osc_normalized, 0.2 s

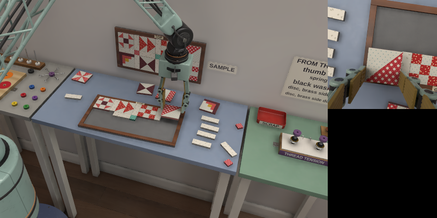R 528 -562 67, 0 0 -100, -6 100 0, 75. Base. Camera -482 -810 972, 72 20 -67, 30 -95 3

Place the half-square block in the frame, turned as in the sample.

[-0.002, 0.005, -0.060, 0.000, 0.000, 0.000, 0.20, 0.000, 0.000, 0.000]
